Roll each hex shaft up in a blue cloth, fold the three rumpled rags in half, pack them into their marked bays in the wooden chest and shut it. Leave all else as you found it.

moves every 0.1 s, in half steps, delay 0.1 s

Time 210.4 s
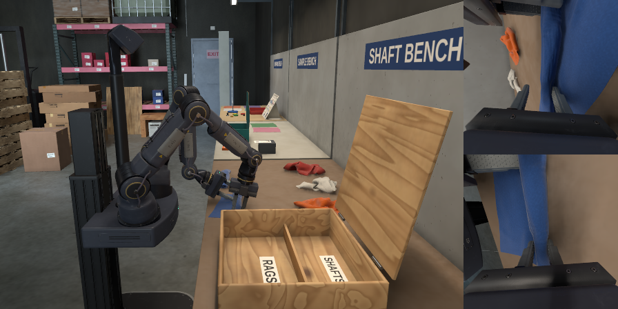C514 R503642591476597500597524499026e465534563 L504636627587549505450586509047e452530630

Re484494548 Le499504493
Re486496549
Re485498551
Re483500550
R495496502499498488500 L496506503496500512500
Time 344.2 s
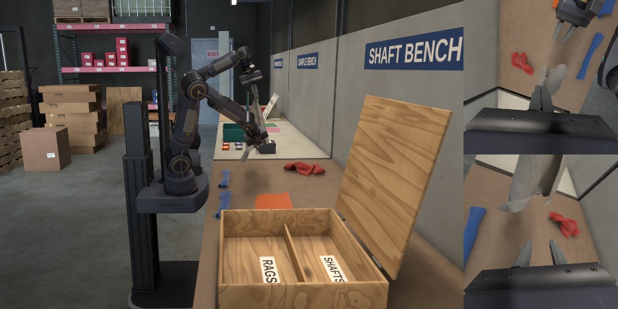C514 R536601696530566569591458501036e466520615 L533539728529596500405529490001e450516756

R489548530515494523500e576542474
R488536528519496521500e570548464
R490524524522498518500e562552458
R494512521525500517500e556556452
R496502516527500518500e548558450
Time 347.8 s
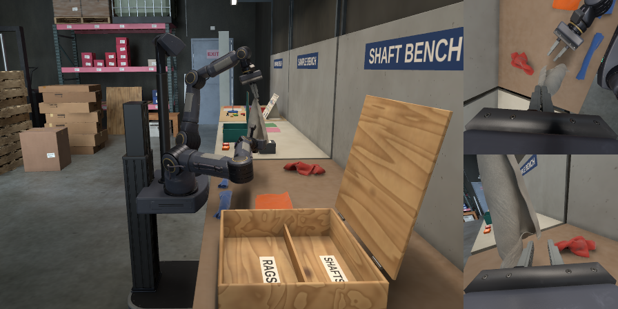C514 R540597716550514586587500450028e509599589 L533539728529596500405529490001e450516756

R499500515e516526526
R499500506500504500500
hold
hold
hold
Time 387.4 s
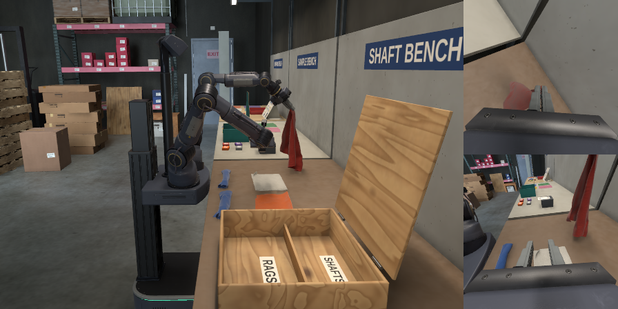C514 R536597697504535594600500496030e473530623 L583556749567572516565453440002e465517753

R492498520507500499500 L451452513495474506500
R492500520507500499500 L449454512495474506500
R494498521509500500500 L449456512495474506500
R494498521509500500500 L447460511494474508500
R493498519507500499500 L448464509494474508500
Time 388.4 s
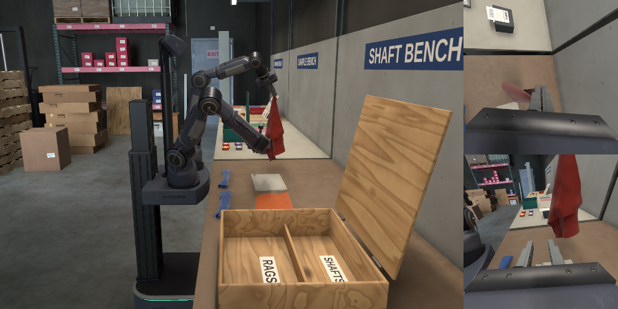C514 R533597706505522598600500495030e477533622 L558537754546581535589459478002e458516750

R493500514504500500500 L448486505500482509500
R495500513504500500500 L453488505499482511500
R495498513505500498500 L455492504499484511500
R495498511505500498500 L460494504499484511500
R495498509504500500500 L462494503500486509500
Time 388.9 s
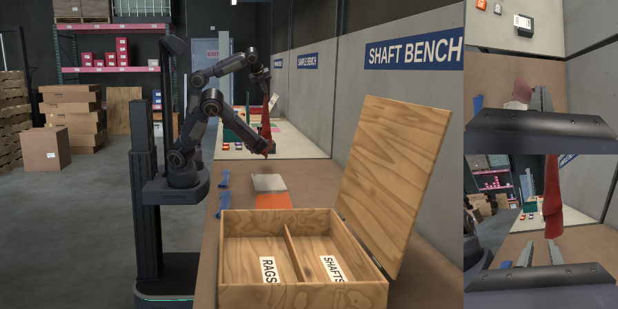C514 R532597710505517598600500495030e479535621 L546535755534585541594467492002e456515749

R498498508 L468496501
R496498507 L470498501499496502500
R495498506503500499500 L472498502499496502500
R497500505 L477498502499496502500
R498500504 L479498502499496502500
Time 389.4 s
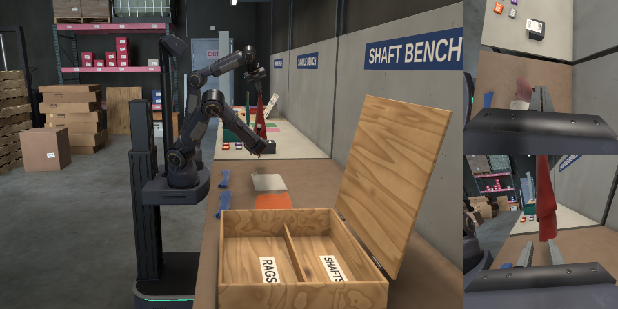C514 R531597711505515599600500495030e480536621 L538534755528586543595470498002e453515750

L481498502
L486498502499498502500
hold
hold
hold
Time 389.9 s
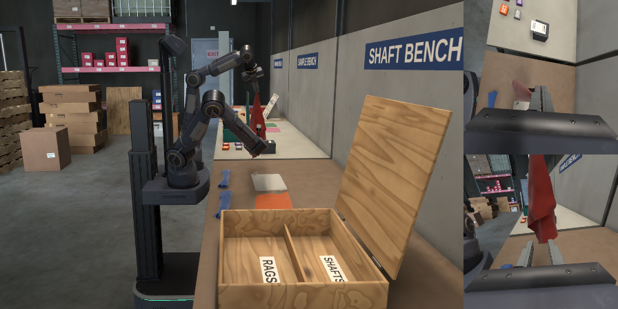C514 R532597712505514599600500495030e480536621 L536534755526587543596471500002e451514751

hold
hold
hold
hold
hold
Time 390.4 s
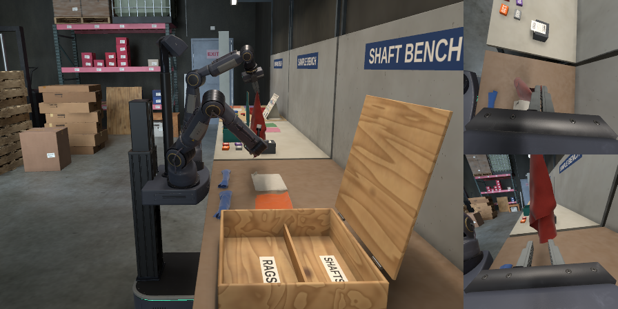C514 R532597712505514599600500495030e480536621 L536534755526587543596471500002e451514751

hold
hold
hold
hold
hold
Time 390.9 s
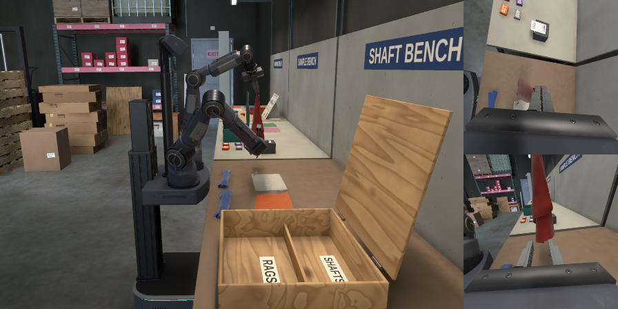C514 R532597712505514599600500495030e480536621 L536534755526587543596471500002e451514751

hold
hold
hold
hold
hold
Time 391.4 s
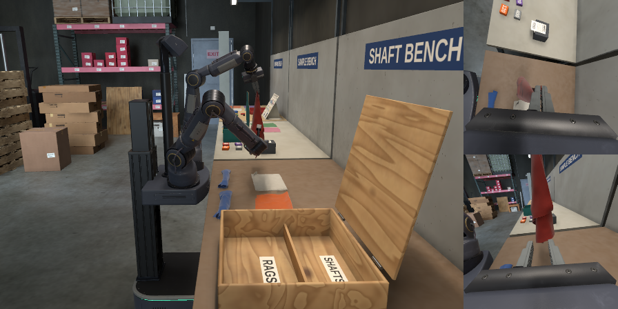C514 R532597712505514599600500495030e480536621 L536534755526587543596471500002e451514751

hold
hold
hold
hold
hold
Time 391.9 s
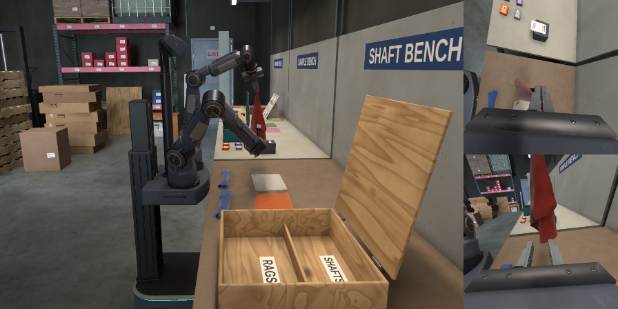C514 R532597712505514599600500495030e480536621 L536534755526587543596471500002e451514751

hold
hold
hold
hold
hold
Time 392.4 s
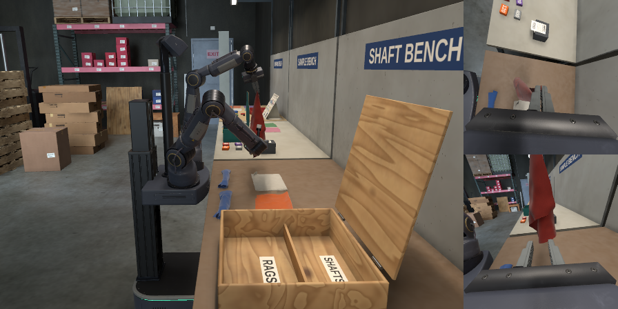C514 R532597712505514599600500495030e480536621 L536534755526587543596471500002e451514751

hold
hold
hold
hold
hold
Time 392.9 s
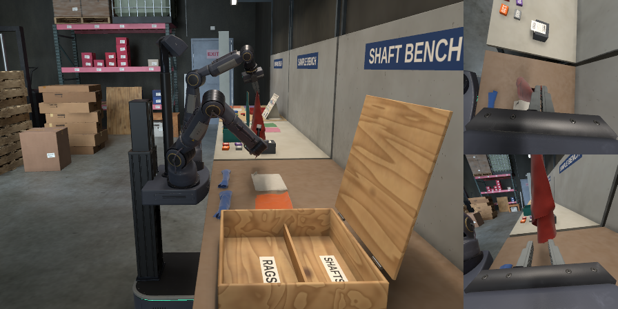C514 R532597712505514599600500495030e480536621 L536534755526587543596471500002e451514751

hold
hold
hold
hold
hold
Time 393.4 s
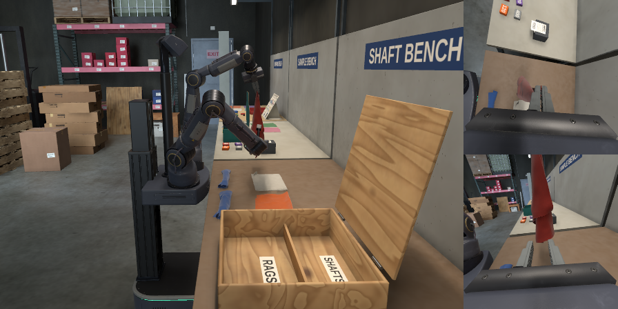C514 R532597712505514599600500495030e480536621 L536534755526587543596471500002e451514751

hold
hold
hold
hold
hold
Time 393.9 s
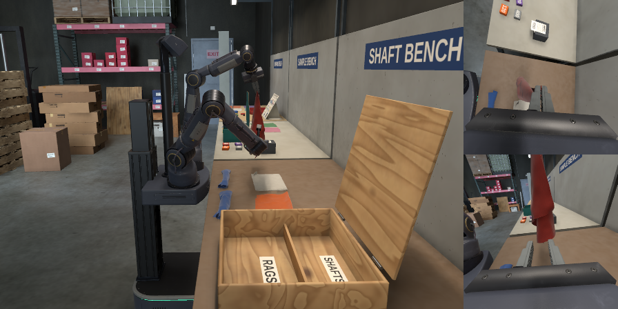C514 R532597712505514599600500495030e480536621 L536534755526587543596471500002e451514751

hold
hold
L496500503500502500500
R498498504 L498500504500504500500
R498496504 L498500504498508499500
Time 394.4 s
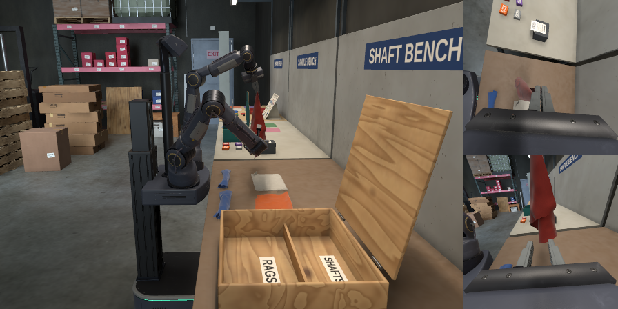C514 R532597712505514599600500495030e480536621 L536534755527587542596471499002e451514751

R496496503 L496500503498510499500
R496496503 L496498503500512500500
R495496504 L499498502500514500500
R497494505 L500498500500516500500
R495494504500502500500 L499500502500520500500
